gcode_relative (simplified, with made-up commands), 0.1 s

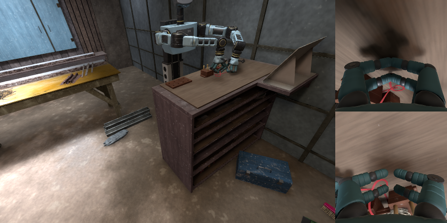R 528 -3 939, 7 -3 -100, -32 -95 0, 9, tips 19 -13 109, 19 12 109, -19 13 109, -19 -13 109. L 517 147 890, -11 -18 -98, 87 -50 0, 0, tips 19 4 107, 19 -5 107, -19 -5 108, -19 5 108. Base. Camera 1291 -927 1403, -71 41 -57, 54 83 -8

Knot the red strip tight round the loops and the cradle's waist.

T1 G91 G1 X-3.8 Y12.8 Z-5.2 A0.1 B0.4 C2.6 S9.3
